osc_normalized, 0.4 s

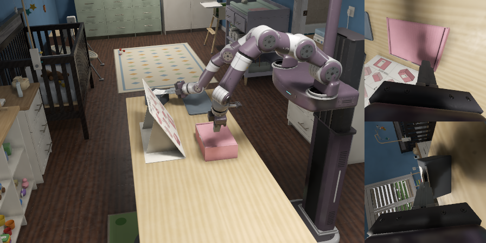R 639 -547 89, 79 -55 -27, -23 16 -96, 0. L 504 106 160, -1 -40 -92, 3 92 -40, 0. Base. Camera 878 1503 961, -14 -87 -47, -98 17 -4

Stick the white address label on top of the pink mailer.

[0.062, -0.018, 0.338, 0.056, 0.083, 0.040, 1.00, -0.002, 0.000, 0.001, 0.000, 0.000, 0.000, 1.00, 0.000, 0.000, 0.000]
